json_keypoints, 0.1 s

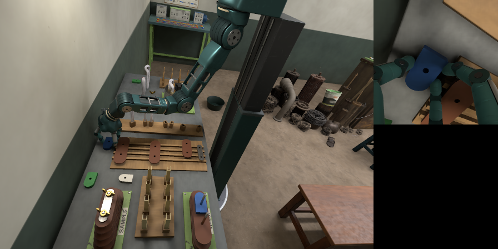R 522 174 17, 0 0 -100, -100 -5 0, 36, tips 0 -44 152, 16 9 153, -15 8 152. Base. Camera 284 804 699, -12 -76 -64, -99 2 16
{"arm": {"points": [522.4, 174.0, 137.2, 550.6, 175.7, 17.3, 494.3, 173.1, 17.2], "thumb": [0.0, -43.6, 152.4], "index": [16.4, 9.5, 152.8], "middle": [-14.6, 8.4, 152.2]}, "base": [0.0, 0.0, 0.000]}

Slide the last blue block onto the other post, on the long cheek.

{"arm": {"points": [520.0, 176.4, 166.2, 541.1, 177.5, 46.2, 499.2, 175.5, 46.1], "thumb": [0.0, -35.1, 150.7], "index": [11.7, 6.6, 150.9], "middle": [-15.8, 9.0, 153.0]}}
